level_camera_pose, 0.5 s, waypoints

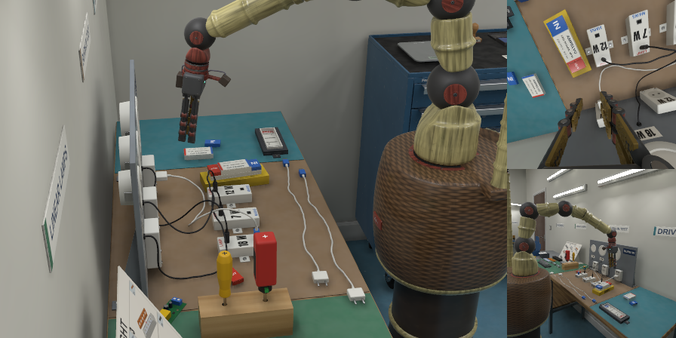R -180 792 1754, -15 99 1, -9 -1 -100, 38. Base. Camera 982, 0 46 89, 100 0 0
R455698689485599501491499400038 B500500500

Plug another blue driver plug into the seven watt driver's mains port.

R487696706489599508438500421038
